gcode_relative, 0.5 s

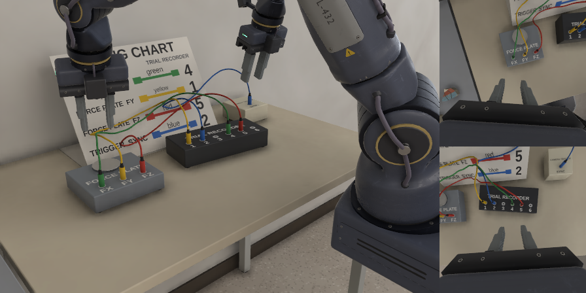R 507 53 229, 30 0 -95, 0 -100 0, 34. L 487 461 218, 28 -10 -95, -34 -94 0, 34. Base. Camera -212 768 488, 70 -59 -40, -65 -76 -1

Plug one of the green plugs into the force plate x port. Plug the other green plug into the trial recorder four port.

M2
